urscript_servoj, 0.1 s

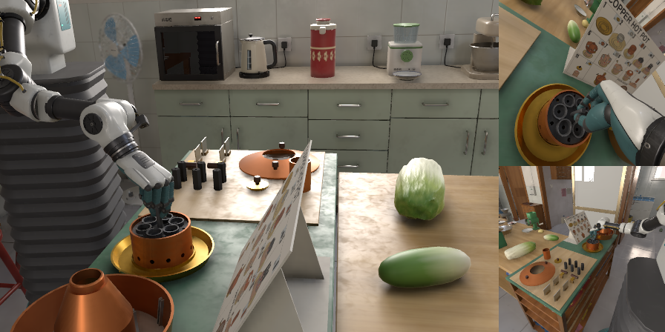R joints 12 51 65 44 -50 9, 440 -657 109, 0 0 -100, 90 -44 0, 1, tips 16 35 124, 16 56 125, 6 45 62, -10 43 56, -22 42 51. Torso joints 444. Base. Camera 654 -1599 567, -2 93 -36, 100 0 -4
servoj([0.2161, 0.8963, 1.1346, 0.7698, -0.8674, 0.1536])
rq_move(253)
set_thumb([0.016, 0.035, 0.124])
set_index([0.016, 0.056, 0.125])
set_middle([0.006, 0.045, 0.062])
set_ring([-0.010, 0.043, 0.056])
set_little([-0.022, 0.042, 0.051])
set_torso([0.444])
set_base([0.000, 0.000, 0.0000])

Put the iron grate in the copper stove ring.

servoj([0.2368, 0.8652, 1.0882, 0.7534, -0.8434, 0.1238])
rq_move(255)
set_thumb([0.018, 0.056, 0.116])
set_index([0.020, 0.036, 0.116])
set_middle([0.006, 0.045, 0.063])
set_ring([-0.010, 0.042, 0.056])
set_little([-0.021, 0.041, 0.051])
set_base([0.000, 0.000, -0.0005])
